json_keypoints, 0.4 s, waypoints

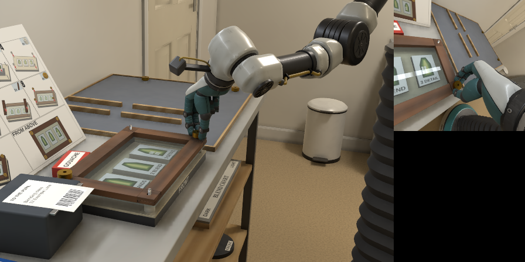R 565 -322 70, 0 0 -100, -33 -94 0, 18, tips 14 29 124, 24 62 126, 6 63 125, -10 43 56, -22 42 51. Base. Camera 1235 373 434, -65 -68 -35, -73 68 3
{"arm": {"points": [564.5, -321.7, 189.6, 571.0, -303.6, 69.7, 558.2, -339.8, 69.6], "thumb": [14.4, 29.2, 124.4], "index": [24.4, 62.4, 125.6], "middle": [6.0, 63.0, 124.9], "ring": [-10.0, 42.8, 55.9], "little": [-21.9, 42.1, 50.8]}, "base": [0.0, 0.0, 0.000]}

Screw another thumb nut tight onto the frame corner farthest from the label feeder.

{"arm": {"points": [564.8, -321.5, 189.2, 556.8, -296.2, 69.3, 572.6, -346.1, 69.1], "thumb": [14.3, 23.0, 124.5], "index": [24.4, 71.0, 125.3], "middle": [6.0, 70.5, 125.0], "ring": [-10.0, 39.8, 58.9], "little": [-20.9, 39.1, 53.8]}, "base": [0.0, -0.1, 0.000]}
